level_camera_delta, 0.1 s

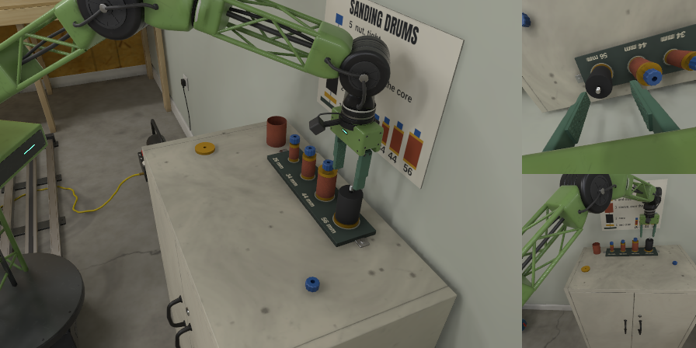R 189 535 730, 0 100 0, -40 0 92, 68. Base. Camera 656, 1 59 81, 100 -1 0

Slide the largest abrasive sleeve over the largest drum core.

R481488543500500500503 B500500500
